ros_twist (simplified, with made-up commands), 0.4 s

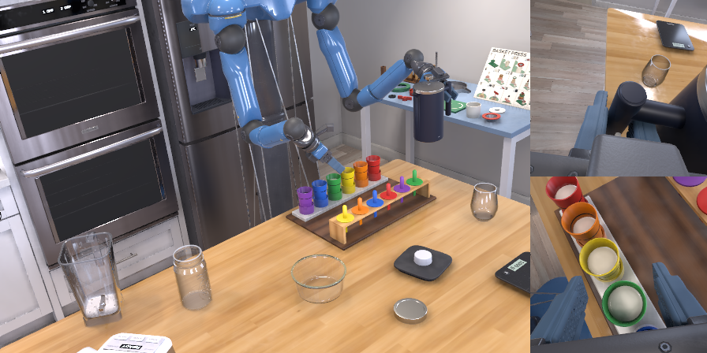R 511 -62 154, 14 63 -77, 98 -21 1, 68. L 598 396 315, 88 0 -47, 1 -100 3, 24. Base. Camera 2048 -1092 1049, -81 39 -44, 48 87 -11

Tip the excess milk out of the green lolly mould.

right_twist: {linear: {x: 0.000, y: 0.000, z: 0.000}, angular: {x: 0.00, y: 0.00, z: 0.00}}
right_gripper: {position: 0.068}
left_twist: {linear: {x: 0.001, y: 0.030, z: 0.009}, angular: {x: -0.01, y: -0.01, z: 0.13}}
left_gripper: {position: 0.000}
cmd_vel: {linear: {x: 0.000, y: 0.000}, angular: {z: 0.000}}
